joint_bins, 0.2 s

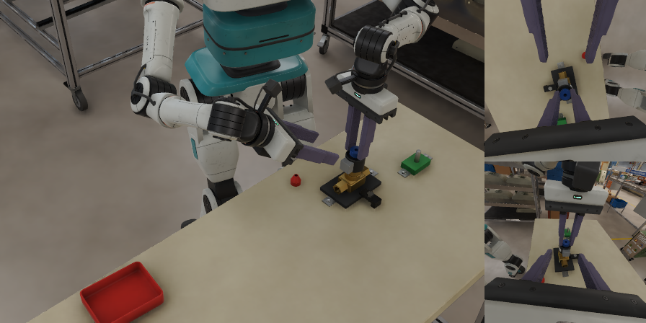R joints 52 23 -25 74 -88 95 -62, 543 -77 156, -6 82 -56, 100 7 0, 67. L joints 79 4 -65 64 69 -107 159, 537 16 117, 0 0 -100, -97 -24 0, 27. Torso joints 362. Base. Camera 1388 -600 1004, -69 28 -67, 38 93 0

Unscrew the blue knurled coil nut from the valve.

128 128 128 128 128 128 128 133 128 128 128 128 128 128 128 73 128 128 128 128
